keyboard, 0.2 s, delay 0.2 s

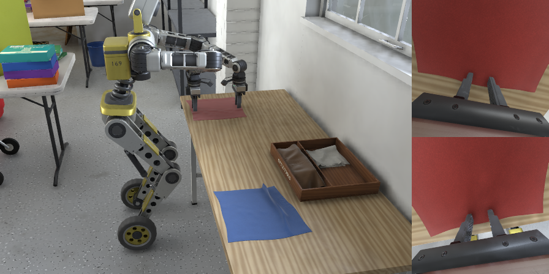R -63 851 1952, 0 100 0, 16 0 -99, 34. L 167 851 1991, 0 100 1, -16 -1 99, 34. Base. Camera 866, 0 47 89, 100 0 0

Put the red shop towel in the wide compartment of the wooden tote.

-
